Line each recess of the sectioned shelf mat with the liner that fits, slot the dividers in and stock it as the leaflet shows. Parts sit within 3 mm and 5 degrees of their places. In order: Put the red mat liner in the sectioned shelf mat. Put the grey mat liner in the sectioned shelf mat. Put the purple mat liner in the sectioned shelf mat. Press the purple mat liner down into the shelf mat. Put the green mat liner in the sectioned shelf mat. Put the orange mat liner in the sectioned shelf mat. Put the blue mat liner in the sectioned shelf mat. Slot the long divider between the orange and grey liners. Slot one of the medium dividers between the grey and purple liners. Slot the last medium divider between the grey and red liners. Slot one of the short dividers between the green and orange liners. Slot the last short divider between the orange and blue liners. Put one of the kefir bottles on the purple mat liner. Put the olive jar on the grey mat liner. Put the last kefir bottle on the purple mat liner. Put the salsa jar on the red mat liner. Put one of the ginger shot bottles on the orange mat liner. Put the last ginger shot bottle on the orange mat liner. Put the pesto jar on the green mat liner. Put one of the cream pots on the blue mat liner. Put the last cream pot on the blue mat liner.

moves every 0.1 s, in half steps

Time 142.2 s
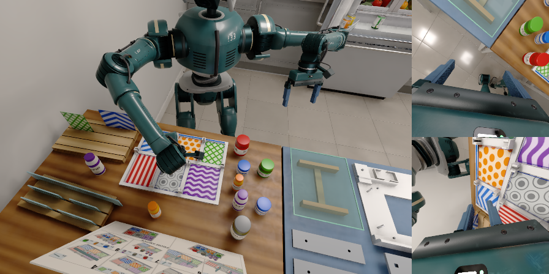C552 R474649357483568572515573434030e439587373 L595635402506596472403500477110e640603471

B493474575
B494476569
B494479562
B495482553
B496486542
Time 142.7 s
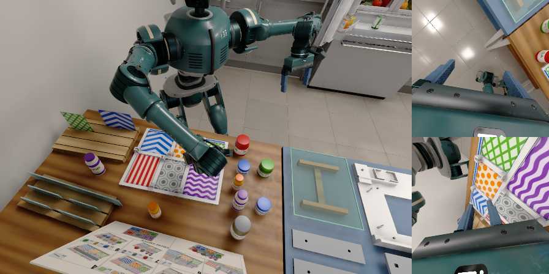C552 R490649353467568565531573440030e452587360 L597635425513596474411500455110e624603504

B497490530
B498495517
hold
hold
hold
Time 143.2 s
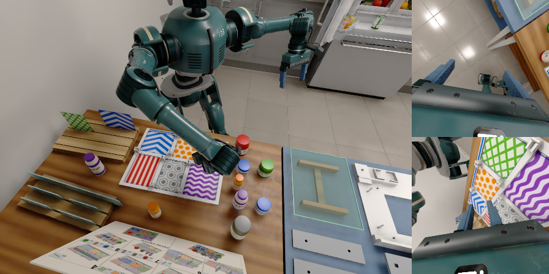C552 R495649353463568563534573441030e456587357 L597635431515596475414500449110e619603511

hold
hold
R486488497494504500500
R467478490490510499500
R439478482484516497500
